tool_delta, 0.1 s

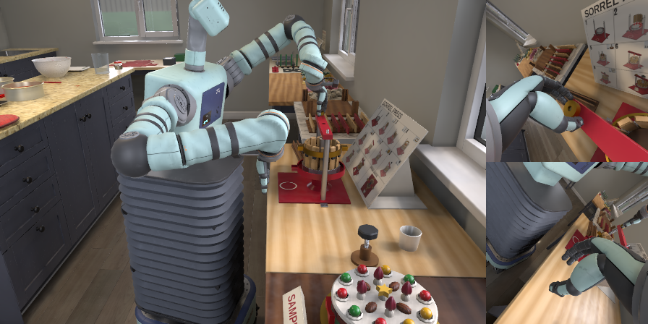R 46 430 876, -1 100 0, 6 0 100, 44, tips 13 11 105, 20 67 106, 6 68 106. L 272 371 1344, 0 100 0, -39 0 -92, 34, tips 14 -16 104, 20 -62 105, 6 -64 105. Base. Camera 629, -1 39 92, 100 2 0

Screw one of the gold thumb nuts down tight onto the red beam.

R500500500500500500501t500500500i500500500m500500500 L500500500500500497499t499499501i499500500m500502501 B500500500
